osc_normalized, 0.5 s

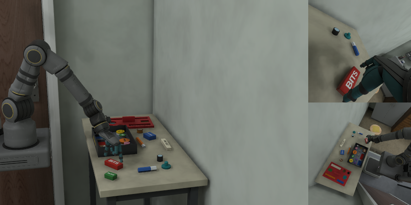R 430 -159 43, 0 0 -100, 58 -82 0, 57, tips 13 -9 104, 13 85 105, 6 36 62. Base. Camera 222 -1632 703, 24 93 -28, 97 -24 1

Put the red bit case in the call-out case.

[-0.002, -0.002, -0.113, 0.000, 0.000, 0.000, -0.43, 0.000, 0.000, 0.000, 0.000, 0.000, 0.000, 0.000, 0.000, 0.000, 0.000, 0.000, 0.000]
